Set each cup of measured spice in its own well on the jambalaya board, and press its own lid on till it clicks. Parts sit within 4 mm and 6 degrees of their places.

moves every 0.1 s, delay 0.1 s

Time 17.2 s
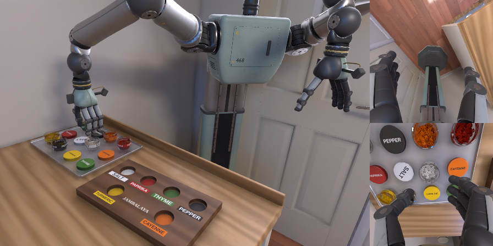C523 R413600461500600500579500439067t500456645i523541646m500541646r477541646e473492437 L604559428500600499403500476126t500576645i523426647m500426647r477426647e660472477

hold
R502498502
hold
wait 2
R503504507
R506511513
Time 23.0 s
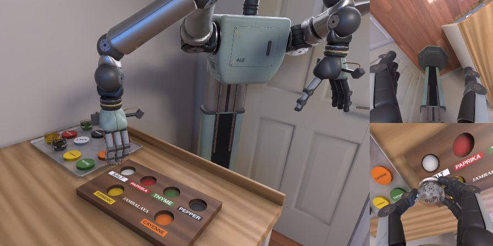C523 R450601418500600500554500416048t500466645i523521646m500532646r477523647e509484432 L604559428500600499403500476126t500576645i523426647m500426647r477426647e660472477

R502499502
R508500505
R514502509
R519507512
R521512513
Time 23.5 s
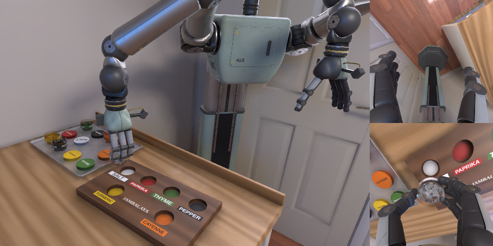C523 R455603421500600500554500416048t500466645i523521646m500532646r477523647e513485432 L604559428500600499403500476126t500576645i523426647m500426647r477426647e660472477

R514515509
R506516505
R502513502
R500509501
R500507501
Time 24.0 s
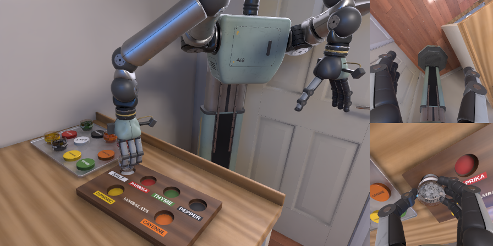C523 R459611423500600500554500416048t500466645i523521646m500532646r477523647e515489430 L604559428500600499403500476126t500576645i523426647m500426647r477426647e660472477

R501508502
R501507501
R501505501
R501503501
hold
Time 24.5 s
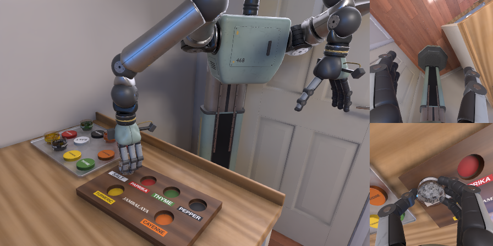C523 R459615423500600500554500416048t500466645i523521646m500532646r477523647e514492429 L604559428500600499403500476126t500576645i523426647m500426647r477426647e660472477

hold
hold
hold
hold
R500498501t500510498m500495499
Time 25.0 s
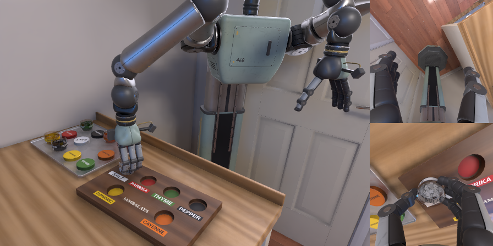C523 R458615423500600500554500416049t500465645i523522646m500532646r477523647e514492429 L604559428500600499403500476126t500576645i523426647m500426647r477426647e660472477

Rt500505499i500498499m500498499r500497499
Rt500499500i500501500m500501500r500501500
R501498502
Rt500499500i500501500m500501500r500501500
Ri500501500m500501500r500501500
Rt500498500i500502500m500502500r500502500
R501498501t500494500i500507500m500505500r500507500
R501497501t500490500i500514500m500509500r500514500
